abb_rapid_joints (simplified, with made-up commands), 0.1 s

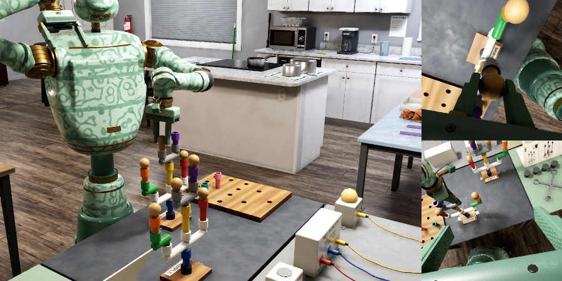R joints 133 60 -66 136 -110 122 -152, 291 -204 640, 61 14 -78, 22 -98 0, 110. L joints 76 16 -75 87 118 -121 51, 458 38 313, -3 -4 -100, -86 -50 4, 32. Torso joints 479. Base. Camera 1771 -721 781, -77 57 -30, 59 81 1
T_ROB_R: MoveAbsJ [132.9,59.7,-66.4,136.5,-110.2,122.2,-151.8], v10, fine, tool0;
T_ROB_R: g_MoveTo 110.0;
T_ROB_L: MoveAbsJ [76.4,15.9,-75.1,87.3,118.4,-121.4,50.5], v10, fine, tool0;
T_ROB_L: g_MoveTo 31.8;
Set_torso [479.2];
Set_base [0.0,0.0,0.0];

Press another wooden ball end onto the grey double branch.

T_ROB_L: MoveAbsJ [76.3,15.9,-75.1,87.4,118.2,-121.3,50.5], v10, fine, tool0;
T_ROB_L: g_MoveTo 22.1;
